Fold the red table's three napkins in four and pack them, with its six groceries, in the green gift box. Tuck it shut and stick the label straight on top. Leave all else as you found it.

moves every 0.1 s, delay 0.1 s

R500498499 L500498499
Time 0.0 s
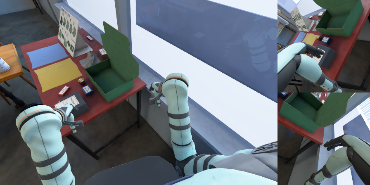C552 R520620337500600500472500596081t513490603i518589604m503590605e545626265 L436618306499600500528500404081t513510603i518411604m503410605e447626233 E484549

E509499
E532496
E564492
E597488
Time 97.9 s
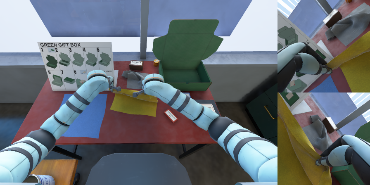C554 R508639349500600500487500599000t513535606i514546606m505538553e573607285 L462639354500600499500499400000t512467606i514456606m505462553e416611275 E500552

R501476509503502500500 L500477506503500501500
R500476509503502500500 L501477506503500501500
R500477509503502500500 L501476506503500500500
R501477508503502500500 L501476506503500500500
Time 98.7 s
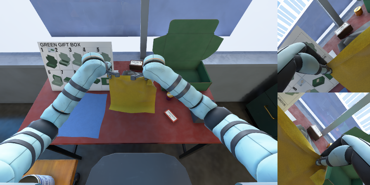C555 R509619358500600507495493600000t513535606i514546606m505538553e568601292 L462619361500600507500507400000t512467606i514456606m505462553e418606283 E500552

R501475506503502500500 L500475504502500500500
R501474505503502500500 L500474503502500500500
R500474504503502501500 L501475502503500500500
R501480503 L501479501503500500500
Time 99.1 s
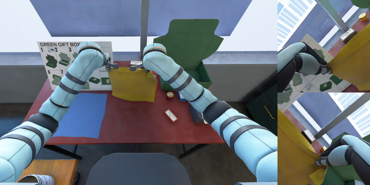C555 R509609361500599511497489599000t513535606i514546606m505538553e567597295 L462609363500599510500510401000t512467606i514456606m505462553e418602287 E500552

R501485502502501500500 L500485500
R501491500 L500491500
hold
hold
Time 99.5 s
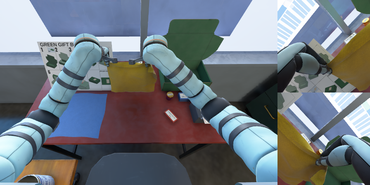C555 R509601363500599514499486599000t513535606i514546606m505538553e565595297 L463602364500599513500513401000t512467606i514456606m505462553e419600289 E500552

hold
hold
hold
L501498498
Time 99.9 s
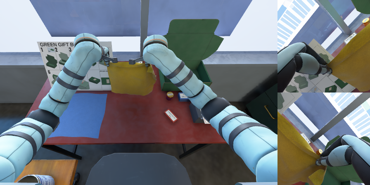C555 R509601363500599514499486599000t513535606i514546606m505538553e565595297 L463602364500599513500513401000t512467606i514456606m505462553e419600289 E500552

hold
hold
hold
hold
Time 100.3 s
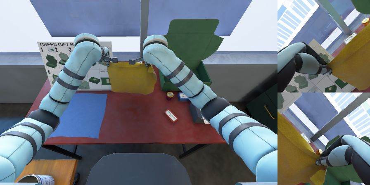C555 R509601363500599514499486599000t513535606i514546606m505538553e565595297 L463601364500599513500513401000t512467606i514456606m505462553e419600289 E500552

hold
hold
hold
R500504497499500500500 L500504496
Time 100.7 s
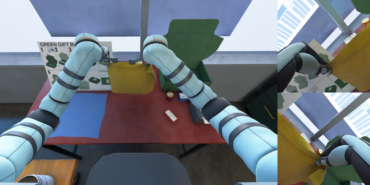C555 R510601363500599514499486599000t513535606i514546606m505538553e566595297 L463601364500599513500513401000t512467606i514456606m505462553e419600289 E500552

R500509495498500500500 L500509492499500500500
R500514492497500500500 L501513488497500500500
R500516488497500500500 L501516484497500500500
R500516483497500500500 L501517481497500500500
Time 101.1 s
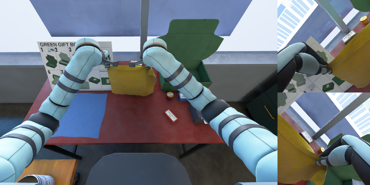C555 R509606361500599511499489599000t513535606i514546606m505538553e566597295 L463606361500599511501511401000t512467606i514456606m505462553e419603287 E500552

R500515479497500500500 L500515479497500500500
R500514477498500500500e504511488 L500513477497500500500
R500513476498500500500e505511487 L500513476
R501513476498500500500 L501513477498500500500
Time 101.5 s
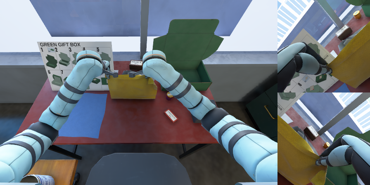C555 R509613353500600508499492600000t513535606i514546606m505538553e567603290 L463613352500600507500507400000t512467606i514456606m505462553e418608280 E500552

R501513476498500500500 L501513478498500500500
R500514477498500500500 L501513478498500500500
R500514478498500500500 L500514478498500501500
R501514478498500500500 L500514478
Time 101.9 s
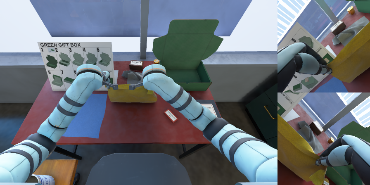C554 R509620343500600505499495600000t513535606i514546606m505538553e568609284 L463620343500600504500504400000t512467606i514456606m505462553e416613272 E500552

R500514478 L501514477498500500500e493507483
R500514477498500500500e505509487 L501514477
R501514478 L500514478498500500500
R501514478 L500513478
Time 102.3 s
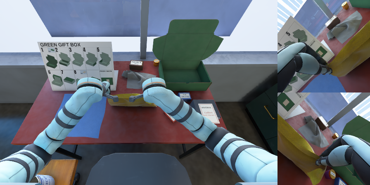C554 R509627333500600502499498600000t513535606i514546606m505538553e570614277 L463627333500600502500502400000t512467606i514456606m505462553e414616264 E500552

R501514477498500500500 L501513478499500500500
R501513477497500500500 L501513477498500500500
R500513477497500500500 L501513477497500500500
R500513475496500499500e502507485 L500513475496500500500
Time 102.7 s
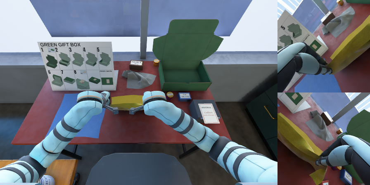C554 R510633324500600500499500600000t513535606i514546606m505538553e572618270 L463633324500600500500500400000t512467606i514456606m505462553e412619255 E500552

R501512473495500500500 L500512473494500500500
R501511472494500500500 L500511472494500500500
R501511471494500500500 L501511471494500500500e497502480
R500512472494500500500 L501512472494500500500e497501482
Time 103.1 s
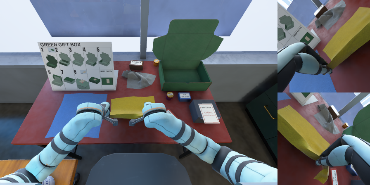C554 R510639312500600493499507600000t513535606i514546606m505538553e573621262 L463639312500600493501493400000t512467606i514456606m505462553e411621246 E500552

R500512474494500500500 L500512474494500500500
R500513479494500500500 L500513479494500500500
R501514485494500500500 L501514485494500500500
R501516492493500500500e502500498 L501516492493500500500
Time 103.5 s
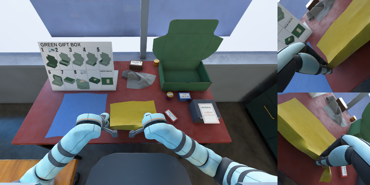C554 R510645301500599484499516599000t513535606i514547606m505538553e573624254 L463645301500599484501484401000t512467606i514456606m505462553e410621239 E500552

R501518498492500500500e502499504 L500518498492500500500
R501521505492500500500e501498508 L500520505492500500500
R500522509492500500500e500497511 L500522509492500500500
R500519510493500500500 L500519510493500500500
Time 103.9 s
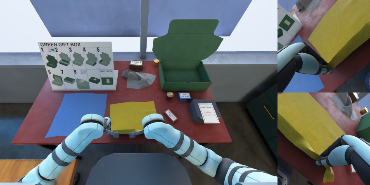C554 R510654300500596473499527596000t513535606i513547606m505538553e574623255 L463654300500596473501473404000t512467606i514456606m505462553e410621239 E500552

R500514508495500500500 L501514508495500500500
R500506505 L501506504
hold
L500498499
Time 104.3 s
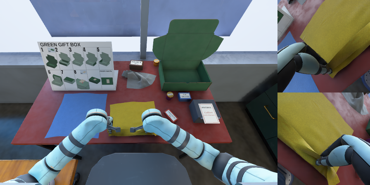C554 R510660303501594466500534594000t513535606i513547606m505538553e573622258 L463660302500594465501465406000t512467606i514456606m505462553e412622243 E500552

R501499498
hold
hold
hold
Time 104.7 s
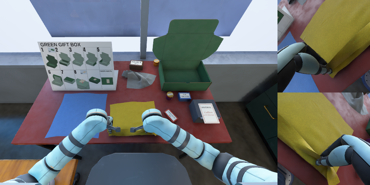C554 R510661303500594466499534594000t513535606i513547606m505538553e573622258 L463660303500594466501466406000t512467606i514456606m505462553e412622243 E500552

Rt501515495
Rt501508497i502489496m500500502 Lt501489497i501508497m500500502
Rt500496499i500501499m500500505 Lt501502499i500496500m500500505
Rt500487499i499512500m500499509 Lt500511498i499487500m500502507
Rt500486499i499512499m500499507 Lt500512498i498483500m500501507
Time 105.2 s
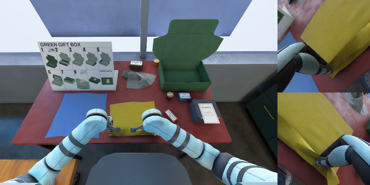C554 R510661303500594466499534594000t513534606i514547606m505538555e573622258 L463660303500594466501466406000t512468606i514456606m505462554e412622243 E500552

Rt500487499m500499505 Lt500511498i499484499m500501506
Rt500494499i500504499m500500502 Lt500506500i499494499m500500502
Rt500498500 Lt500502500m500500501
Li500502500
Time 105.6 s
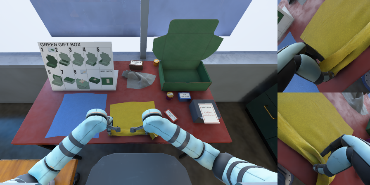C554 R510661303500594466499534594013t513522604i513558605m505536562e573622258 L463660303500594466501466406013t512478604i513441606m505464562e412622243 E500552

hold
hold
hold
hold
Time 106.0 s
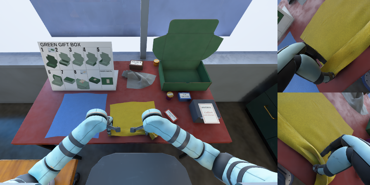C554 R510661303500594466499534594014t513521605i513558605m505537562e573622258 L463660303500594466501466406014t512479604i513442605m506464562e412622243 E500552

hold
hold
hold
R500490499502500500500t500501500i500499500 L500490499502500500500i500501500
R500481499504500500500t500505499i500497500 L500482499504500500500t501495499i501505499
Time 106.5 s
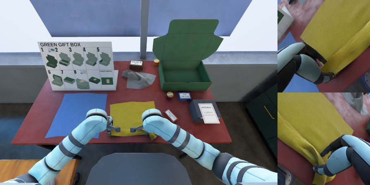C554 R510660303501594466499534594014t513521605i513558605m505537562e573622258 L463660303500594466501466406014t512479604i513442605m506464562e412622243 E500552

R500478500506499501500t500501500i500499500 L500479500506502500500t500499500i500501500
R500480502507497501500t500504499i500498499 L499480502508504499500t500496499i500505499
R501487507507492501500t500499500i499500500 L499487507508507499500t500501500i500499500
R503493512506487501500e521488519 L498494512507510499500i500499500e482490511
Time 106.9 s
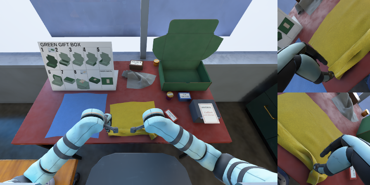C554 R510652305500597475495525597010t513524604i513556605m505537562e574623258 L463652304500597476496476403009t513477604i513445605m506464562e410621242 E500552

R505497519506485502500 L498496518506512499500t500502501
R506498525506485502500 L497497523505512499500
R507497529506486502500 L497497525506512498500
R508497530506486502500 L497497526506512498500
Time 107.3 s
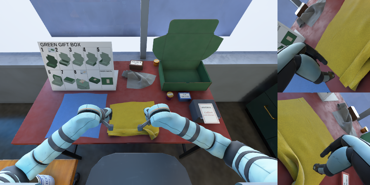C554 R512651314503599485474516595011t513523604i512556605m505537562e583616266 L461651313497599484479484404012t513478605i513444605m505464562e403616248 E500552

R508497530506486502500 L497498526506512499500
R508497529505486502500 L497498525506512499500
R507499527504485502500 L498499524505512498500
R507501526504485502500 L498501522504512498500
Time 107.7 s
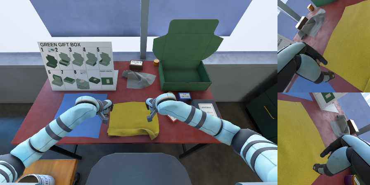C554 R515651326503600492456509589012t513523604i512556605m505537562e590609274 L460651324497600492463492408012t513478605i513444605m505464562e399612256 E500552

R507505525503485502500 L499504520504513498500
R507509524502485502500 L499508519503513498500
R506513524502484502500 L499513519502513499500
R507515524502485502500 L499515519502513499500
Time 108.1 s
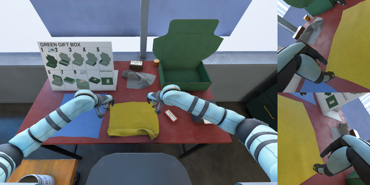C554 R518654338502600497436504577012t513523604i512556605m505537562e593602281 L460653334499600497445497416012t513478605i513444605m505464562e396607262 E500552

R506512520502488502500 L500512515502510499500
R504508513502491501500 L500509510502507499500
R502504505 L500504504501504499500
hold
